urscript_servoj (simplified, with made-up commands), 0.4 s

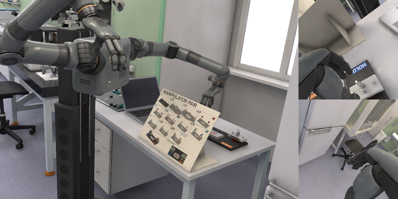R joints 110 142 -75 112 -74 89 -172, 337 -448 531, 0 1 -100, 98 -19 0, 96, tips 17 -13 122, 29 106 123, 6 107 125, -18 107 121. L joints 50 79 -64 65 128 -92 -121, 475 499 133, 1 1 -100, 37 93 1, 43, tips 17 -17 124, 26 -77 125, 6 -77 125, -13 -40 67. Torso joints 679. Base. Camera 808 -1228 715, -36 88 -31, 91 40 7
right: servoj([1.9123, 2.4728, -1.3114, 1.9586, -1.2829, 1.5474, -3.0096])
right: rq_move(0)
right: set_thumb([0.017, -0.013, 0.122])
right: set_index([0.029, 0.106, 0.123])
right: set_middle([0.006, 0.107, 0.125])
right: set_ring([-0.018, 0.107, 0.121])
left: servoj([0.8680, 1.3795, -1.1137, 1.1263, 2.2362, -1.6013, -2.1148])
left: rq_move(140)
left: set_thumb([0.017, -0.017, 0.124])
left: set_index([0.026, -0.077, 0.125])
left: set_middle([0.006, -0.077, 0.125])
left: set_ring([-0.013, -0.040, 0.067])
set_torso([0.679])
set_base([0.000, 0.000, 0.0000])

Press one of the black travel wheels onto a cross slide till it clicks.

right: servoj([1.9125, 2.4711, -1.3093, 1.9562, -1.2825, 1.5494, -3.0096])
right: set_index([0.029, 0.106, 0.124])
left: servoj([0.9223, 1.5671, -1.1160, 1.1474, 2.4189, -1.4452, -1.6966])
left: rq_move(194)
left: set_thumb([0.018, -0.033, 0.121])
left: set_index([0.025, -0.067, 0.123])
left: set_middle([0.006, -0.067, 0.123])
left: set_ring([-0.013, -0.040, 0.065])
set_torso([0.678])
